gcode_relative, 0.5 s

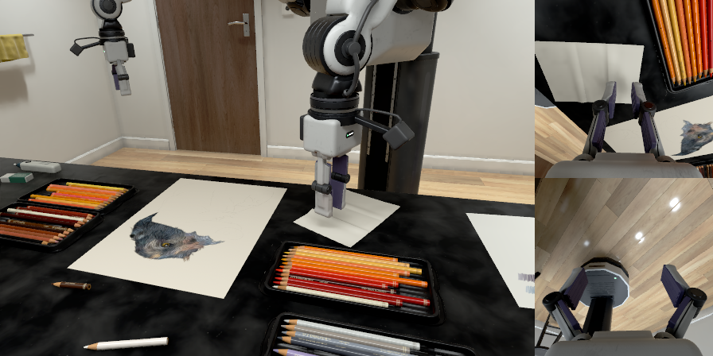R 679 -247 865, 0 0 -100, 0 -100 0, 96. L 503 457 785, -1 0 -100, 95 30 -1, 21. Camera 804 833 1036, -42 -81 -40, -88 48 -4

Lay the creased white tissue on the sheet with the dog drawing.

T1 G91 G1 X-0.1 Y-0.1 Z0.0
T2 G91 G1 X1.2 Y-0.2 Z-25.4
